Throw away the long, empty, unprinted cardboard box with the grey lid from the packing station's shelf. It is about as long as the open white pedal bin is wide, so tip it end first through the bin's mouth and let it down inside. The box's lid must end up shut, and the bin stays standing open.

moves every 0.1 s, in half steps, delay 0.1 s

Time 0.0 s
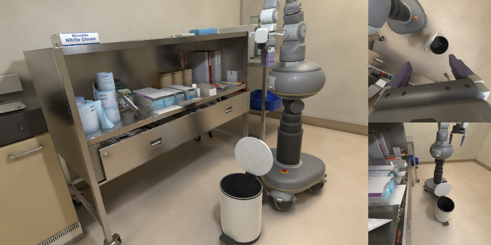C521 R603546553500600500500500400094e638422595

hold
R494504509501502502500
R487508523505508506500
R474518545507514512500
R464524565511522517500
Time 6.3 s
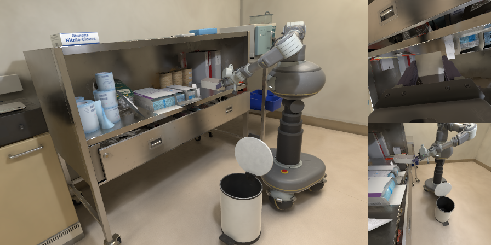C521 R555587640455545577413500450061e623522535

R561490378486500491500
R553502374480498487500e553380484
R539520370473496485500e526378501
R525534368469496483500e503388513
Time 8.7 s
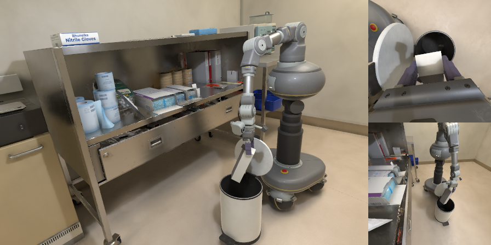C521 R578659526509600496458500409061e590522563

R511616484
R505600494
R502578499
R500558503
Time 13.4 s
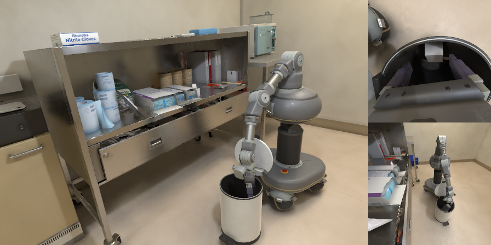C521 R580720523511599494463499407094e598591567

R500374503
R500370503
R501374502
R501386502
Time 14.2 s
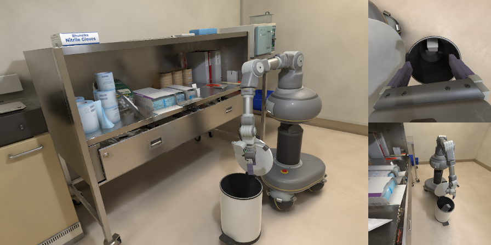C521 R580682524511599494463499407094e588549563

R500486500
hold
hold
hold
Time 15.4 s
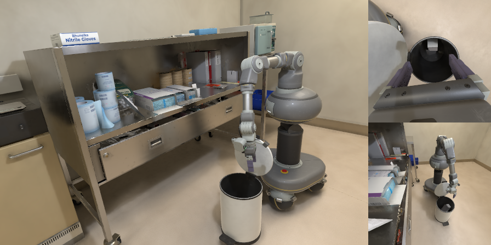C521 R580678524511599495463499407094e587545564

done
